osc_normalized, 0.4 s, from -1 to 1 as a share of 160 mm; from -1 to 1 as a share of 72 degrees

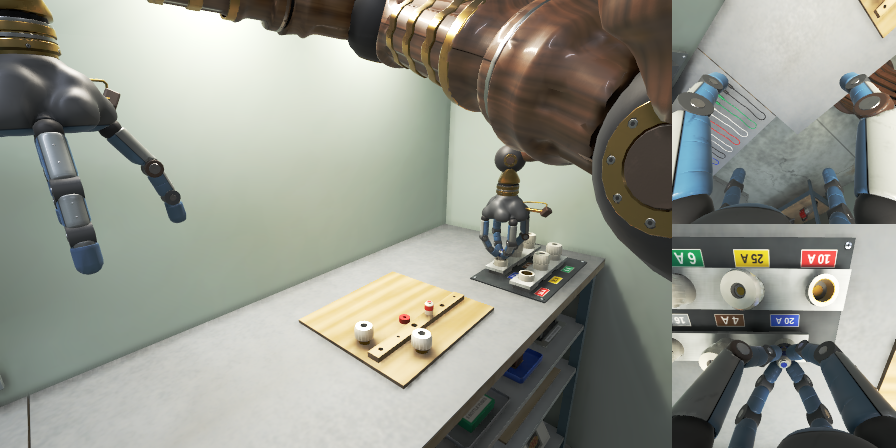R 541 -557 73, 0 0 -100, 70 71 -1, 16, tips 0 -18 178, 18 0 178, 0 18 178, -18 0 178. L 578 453 391, 0 0 -100, 0 -100 0, 195, tips 0 110 179, 110 0 179, 0 -110 179, -110 0 179. Base. Camera 95 468 501, 74 -61 -30, -65 -76 -5

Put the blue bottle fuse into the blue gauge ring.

[0.000, 0.002, -0.018, 0.000, 0.000, 0.000, 0.99, 0.000, 0.000, 0.000, 0.000, 0.000, 0.000, 0.000, 0.000, 0.000, 0.000, 0.000, 0.000, 0.000, 0.000, 0.000, 0.000, 0.000, 0.000, -1.00, 0.000, 0.000, 0.000, 0.000, 0.000, 0.000, 0.000, 0.000, 0.000, 0.000, 0.000, 0.000, 0.000, 0.000, 0.000]
